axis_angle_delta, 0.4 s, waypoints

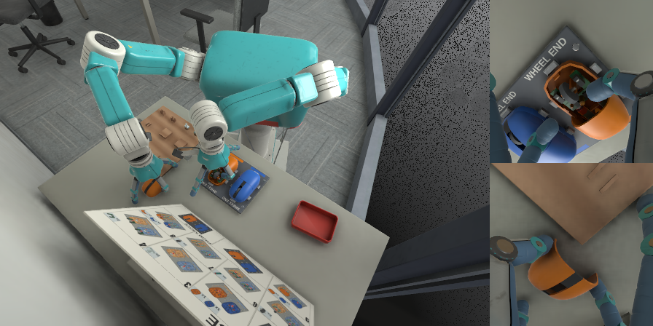R 565 -230 13, 0 0 -100, 46 89 0, 48, tips 0 -30 123, 76 0 122, 0 31 123, -76 0 122. L 514 -57 46, -1 0 -100, -46 -89 0, 39, tips 0 26 111, 95 0 110, 0 -26 111, -97 0 108. Base. Camera 844 75 644, -53 -8 -84, -18 98 2

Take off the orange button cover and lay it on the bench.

right position: -0.1 0.0 0.9; gripper: 5.6; thumb: 0.0 -0.5 0.0; index: 0.0 0.0 0.0; middle: 0.0 0.5 0.0; ring: 0.0 0.0 0.0
left position: 0.0 0.0 0.0; gripper: 3.9; thumb: 0.0 0.1 0.0; index: 0.2 0.0 -0.2; middle: 0.0 0.0 0.0; ring: 0.0 0.0 0.0
base: 0.0 0.0 0.0
